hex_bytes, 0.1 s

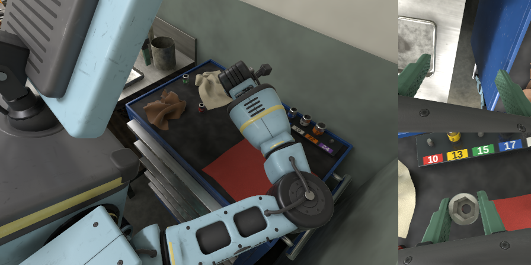R 175 525 539, 38 83 41, 73 0 -68, 34. L -225 518 808, 4 100 3, 66 0 -75, 88. Base. Camera 761, 1 78 63, 100 -1 0

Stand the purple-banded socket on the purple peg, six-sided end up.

8918BC8517D97F483DFFC800800800800800800343800800800
